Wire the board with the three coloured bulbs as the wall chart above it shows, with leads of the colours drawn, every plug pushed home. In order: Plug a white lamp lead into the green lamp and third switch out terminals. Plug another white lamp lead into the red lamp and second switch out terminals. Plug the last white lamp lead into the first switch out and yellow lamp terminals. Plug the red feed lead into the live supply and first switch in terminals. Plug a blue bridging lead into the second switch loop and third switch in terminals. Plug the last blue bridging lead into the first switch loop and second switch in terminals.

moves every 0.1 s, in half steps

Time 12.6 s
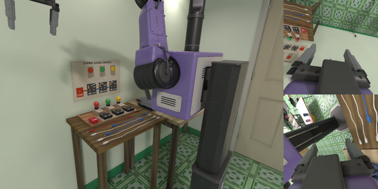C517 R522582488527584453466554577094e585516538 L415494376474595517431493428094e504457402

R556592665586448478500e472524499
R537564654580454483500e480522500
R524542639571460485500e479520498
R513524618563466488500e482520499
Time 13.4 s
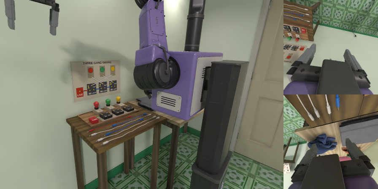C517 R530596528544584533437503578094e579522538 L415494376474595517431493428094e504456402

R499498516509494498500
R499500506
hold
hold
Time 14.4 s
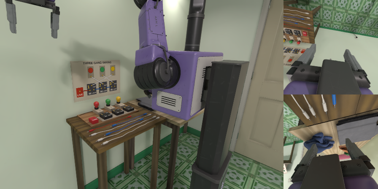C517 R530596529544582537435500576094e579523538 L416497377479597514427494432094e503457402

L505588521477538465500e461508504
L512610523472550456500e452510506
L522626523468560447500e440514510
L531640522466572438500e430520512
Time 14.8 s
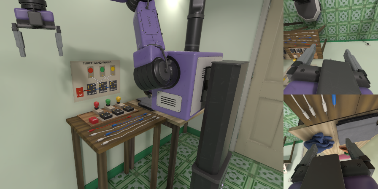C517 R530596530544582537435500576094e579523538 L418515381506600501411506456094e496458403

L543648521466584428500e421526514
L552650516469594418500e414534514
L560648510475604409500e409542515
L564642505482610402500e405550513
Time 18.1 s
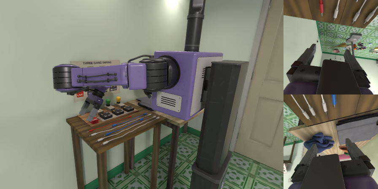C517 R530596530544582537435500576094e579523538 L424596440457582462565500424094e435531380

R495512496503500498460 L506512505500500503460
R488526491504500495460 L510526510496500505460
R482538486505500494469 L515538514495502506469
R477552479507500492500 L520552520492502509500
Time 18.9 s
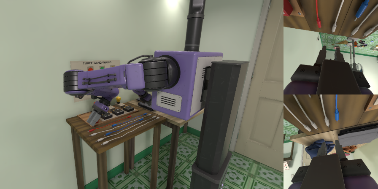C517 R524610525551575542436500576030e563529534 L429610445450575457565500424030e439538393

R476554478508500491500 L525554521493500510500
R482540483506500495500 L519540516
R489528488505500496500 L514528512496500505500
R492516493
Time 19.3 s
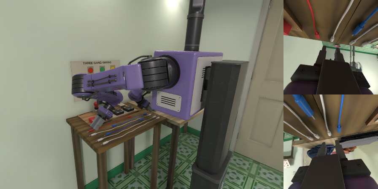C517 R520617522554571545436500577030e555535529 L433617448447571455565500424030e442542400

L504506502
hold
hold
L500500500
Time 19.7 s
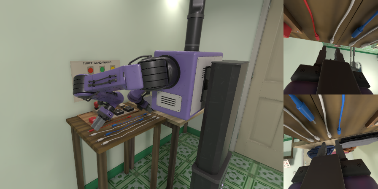C517 R520618521554570546436499577030e554536528 L433618449446571454565500424030e442542401

hold
R500504500500500500488 L500506500500500500488
R503514500 L499516498
R504528502 L496528495498502501500
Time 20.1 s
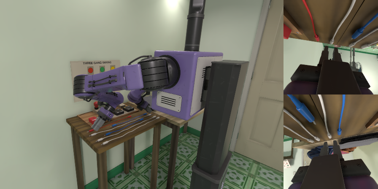C517 R520620521554570546436500577018e554536528 L433620449446571454565500424018e443543401

R505538504497498500500 L494538495e508528497
R505540504 L495540496
R503532500 L496532498
R501520502500500500500 L499520498
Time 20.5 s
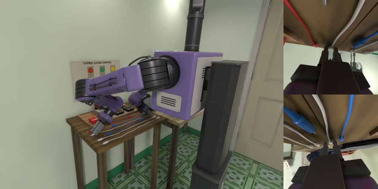C517 R521625522554571545435501576018e554540527 L432626448445570454564500423018e444547401

L500510500
hold
hold
R500500500500500500482 L500502500502500499482
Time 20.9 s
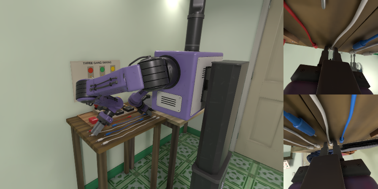C517 R521626522554571546435500576018e554541527 L432626448445570454564500423014e444548401

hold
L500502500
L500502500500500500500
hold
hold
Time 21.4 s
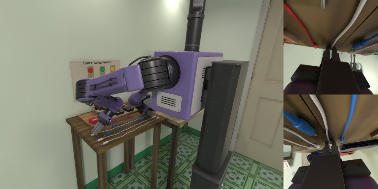C517 R521626522554571546435500576010e554541527 L432626448445570454564500423010e444548401

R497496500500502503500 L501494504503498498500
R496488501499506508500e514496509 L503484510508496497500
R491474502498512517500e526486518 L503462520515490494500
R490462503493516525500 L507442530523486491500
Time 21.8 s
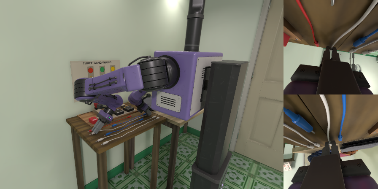C517 R520624522552574543438498579010e556540528 L433623450448574457566503425010e443546401

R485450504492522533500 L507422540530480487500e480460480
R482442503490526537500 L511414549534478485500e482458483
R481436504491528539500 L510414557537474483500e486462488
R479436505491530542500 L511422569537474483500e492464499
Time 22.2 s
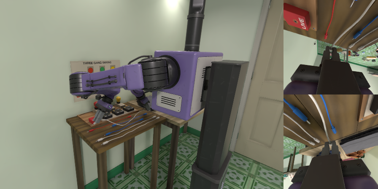C517 R517615522541585532451490587011e564534533 L434610458460585466576510435010e440539398

R476436508491530542500 L512436583538474484500e500476513
R470440510491530542500 L514448596538474484500e507488527
R464446515491528542500 L517462607540474483500e513500535
R455454521491528542500 L515468614540476483500e517502540
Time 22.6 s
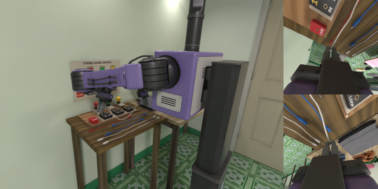C517 R512605524524595522469486594010e574530537 L436601473472594480586515450010e441536401

R446460525491528542500 L514472616541476485500e519502543
R440466530491530542500 L515472618541476485500e522504543
R437468532491530542500 L517472620541474485500e526506548
R435470533491530542500 L515472621541474485500e529504549
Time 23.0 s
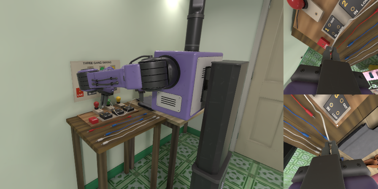C517 R502599529504599515489486598010e580529538 L439597492482598498593516467010e445537409

R435468533489528543500 L515472621541474485500e531504549
R435468533491528544500 L514472619541476485500e532502546
R435466536492528543500 L513472618541476485500e535504547
R435468536492528543500 L513476615541476485500
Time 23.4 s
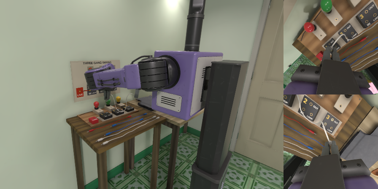C517 R492594534483598511508491599010e584530538 L441592512490598518598513483010e450537417

R436470535492528543500 L511488606542476486500
R438480531494528542500 L512504593543478488500
R445498526498528544500 L509526576544480489500
R450518520502526543500e518532497 L510542560546482491500e501546484
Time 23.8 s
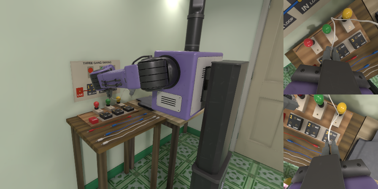C517 R482591539462592512525498597010e586531539 L443593527494592539600507498010e454539422

R459544515509526543500e518544494 L507556547547482493500e496558471
R466562511514526542500e517550492 L507562537548482494500
R475574506515524541500e514556489 L507564530545484494500
R482574503516522538500 L504562522541486495500
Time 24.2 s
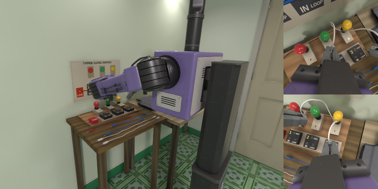C517 R476601542445580524539499592010e588539537 L444602533492579560599503510010e454548417

R487566500513516530500 L504556515532490496500
R493554498508512521500 L503548508523492498500
R496538498505506514500 L502536503
R499526498 L502522499
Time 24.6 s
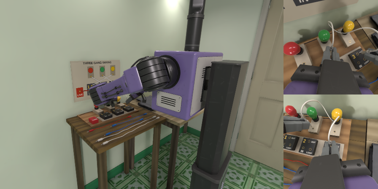C517 R475609542437571532545500589010e589546536 L444609535490571570599500514010e454554414

L500512500
hold
hold
hold
hold
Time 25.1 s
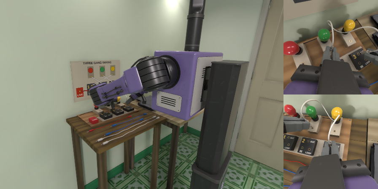C517 R475610542437570532545500589010e589547535 L444611535490571570599500514010e455555414

R502502499 L500500497
R500506497 L500504497
R500510497 L502508496
R499514498 L502512499
R500516500 L502514499
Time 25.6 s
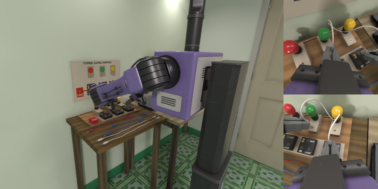C517 R475612541437570532545500589010e589547535 L444611534490571570599500514010e455555414

R500516500 L500514500
R502516499 L500514500
R502516499 L500514500
R502516499 L500516500
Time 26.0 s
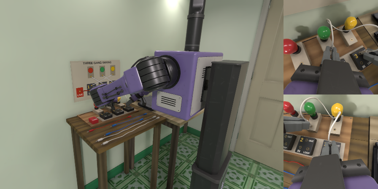C517 R475614541436570532545500589010e588548535 L444614535490571570599500514010e456555415

R500518500 L500518500
R500516500499500498500 L500518500
R500520500498500497500 L500518500497500500500
R500520500 L500520500
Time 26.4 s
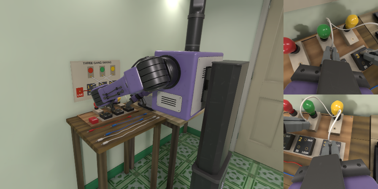C517 R475616541436570532545500589010e588549534 L444616535490571570599500514010e456556415

R500522500 L500520500494500499500
R500526500496500495500 L500526500e513510508
R500532500495500494500 L500530500
R500536500 L500536500492500499500
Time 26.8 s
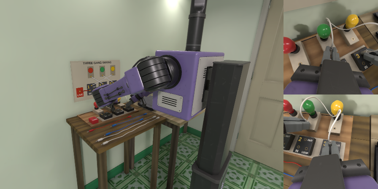C517 R475616541436569533545500589010e587550534 L444616535489570571599500515010e457557416

R500542500494500492500 L500540500
R498546501493500490500 L498546501
R498550501 L498550501488502497500
R493510508499500498500 L493510508499500498500
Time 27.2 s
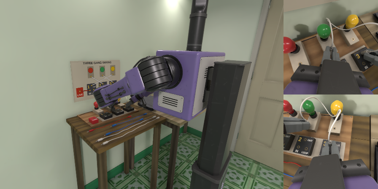C517 R475616541436569533546500589010e587550534 L444616535489570571599500515010e458557416

hold
hold
hold
hold
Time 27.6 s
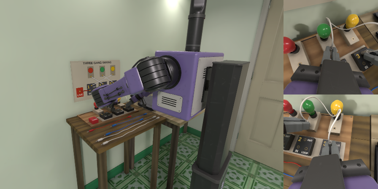C517 R475616541436569533545500589010e588550534 L444616535490570571599500515010e457557415

hold
R495506506 L495506506
R498504507500500500510 L496504505500500500510
R498502507500500500508 L496504505500500500508
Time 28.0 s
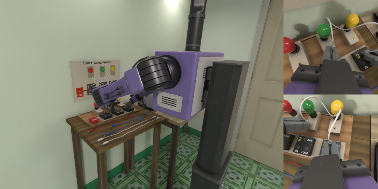C517 R475616541436569533545500589010e588549534 L444616535490570571599500515010e457556416

hold
L500500503
hold
hold
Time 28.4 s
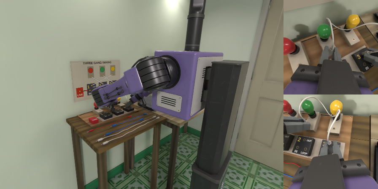C517 R475617542436569533545500589018e588549534 L444616535490570571599500515018e457556416

hold
hold
R503496498 L501496494
R508490494 L502492489
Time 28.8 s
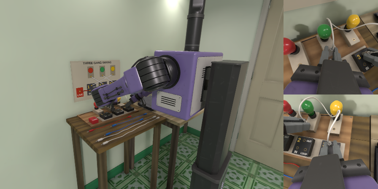C517 R474616542436569533545500589018e588549534 L444616535490570571599500515018e457556415

R519482488500500497500 L503482478498500501500
R527474483501498494512 L505474466496502501512e474498465
R539470479500494487500 L505470449488504504500
R545470474503488480500 L508470437482508506500
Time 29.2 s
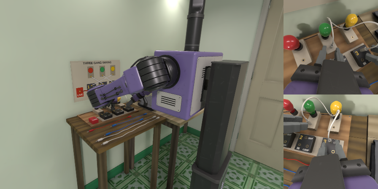C517 R478613540437571532545498590030e591547535 L444613531490572569599501514030e453556410

R549476471503482470500 L507474425473512510500
R549482471505478464500 L508480417467516512500
R549486471505476456500 L506484411462520513500e467468465
R550490470505476456500 L506488408458522514500e472468469
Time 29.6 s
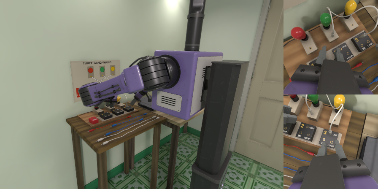C517 R486609536447580528534489594030e594541537 L446609518490581558599509506030e447551403

R550490470505476454500 L504490408458522514500e475468473
R551492472505476454500e491480504 L502492406456520515500e479468478
R553494473505474454500 L501496407456520515500e482470479
R555496474505474454500 L500500406455520513500
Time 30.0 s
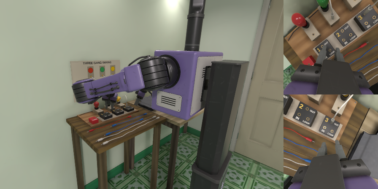C517 R495608531465590525517479596030e592537538 L446607503488591539598516491030e443546399

R555498474505474454500 L497502405455520513500
R555502474505474454500 L497504402455520513500
R557504475505476454500 L494502402456520515500e488476484
R557504475505476454500 L494504402458520514500e490482483
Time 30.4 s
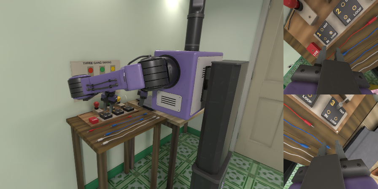C517 R504608527485596525497475597030e589534538 L446607488484597518595520476030e440541396

R557502475505476454500 L496504404458520514500
R558500477507474455500 L496502404458520514500
R558500477507474455500e469494498 L494500405456520515500
R558500477505474456500 L494500405455520513500
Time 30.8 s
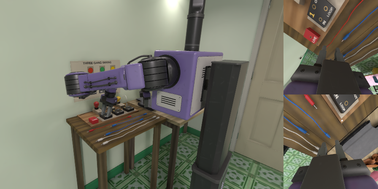C517 R513608523506596528477474594030e585532538 L445608472477597498590521461030e439538393

R556500478504476455500 L494500405455520513500e494480492
R553500478505476454500 L494500405456520515500e495482494
R551504477505476454500 L493500403456520515500e494484489
R543508478507476455500 L492500406456520515500e495480494
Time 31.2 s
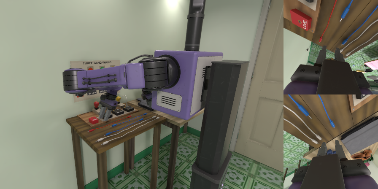C517 R522608520525591533458480589030e579531538 L444608457468592478583517447030e438535391

R535518477507476455500 L496506411456520515500e498488501
R527524475507476455500 L502516419456520515500
R518532474505476456500 L509530428458520514500
R512534476505476459500 L514540438460518513500
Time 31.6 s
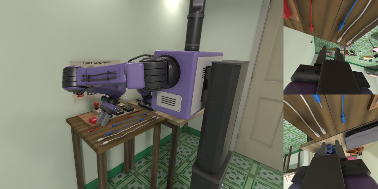C517 R527612516542581541442489581030e568531535 L444610443457582462575509435030e438533392

R509536478504480465500 L514546452464516512500
R507532482503484470500 L513544463472512509500
R506526488503488480500 L509534478480508507500
R502520493 L506524488
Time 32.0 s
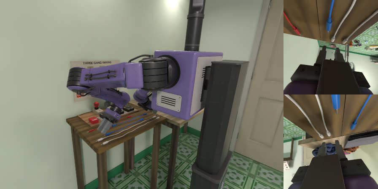C517 R528617513551572547433499575030e557534530 L446617436450572452570501428030e440536398

L504512495
Le502510499
R502502499500500500500 L502500499500502500500
hold
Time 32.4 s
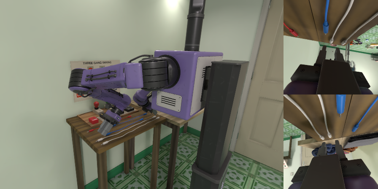C517 R528618513552571548432500573030e556535530 L447618436449570451569500428030e440537399

L500500500
hold
R501504502500500500488e502510499 L499506498500500500488
R502514503e507520500 L496516498
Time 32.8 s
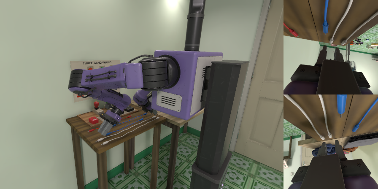C517 R528619512552571548432500573018e556535530 L447618436448571452568500427018e440537398

R504526505 L495528496
R506538505 L492540496
R504540505500498500500 L494540495
R504532502 L495534496500502500500
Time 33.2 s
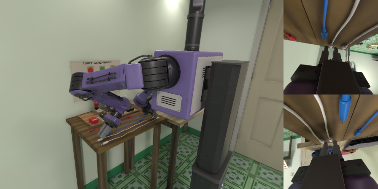C517 R529624513552571548432500573018e557540529 L446624435448570451569500427018e441541398

R501520502 L497520500
L500510500
R500504500
hold
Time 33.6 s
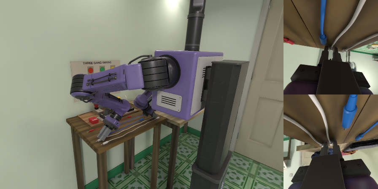C517 R529626513552571548432500573018e557541529 L445626435448570452568500427018e441542398

R498502501500500500482 L500502500500500497482
hold
hold
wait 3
R496496501500502503500 L499496506504498499500
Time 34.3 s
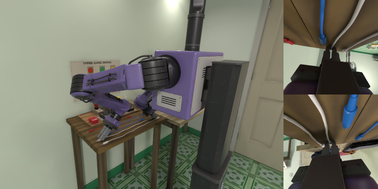C517 R529626513552571548432500573010e557541529 L445626435448571452568500427010e441542398

R493488500498506507500 L499486508508496497500e494494489
R486472501496512515500 L496466518515490494500e489484478
R481456502494516522500 L496446525521486492500e484472472
R474440502493522530500 L493428535527482490500e480460463
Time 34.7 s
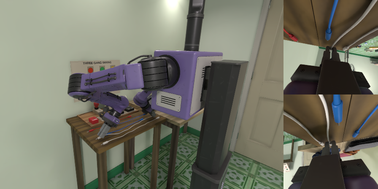C517 R527623514549575545435497576010e559539530 L445622437452575454571503430010e440540395

R470432503491526534500 L493418540533480488500e480456460
R465426503490528537500 L490416550535478487500e484458465
R461426501490528537500 L487422557536478485500e487462470
R455432503491528539500 L486436568536478485500e494476485
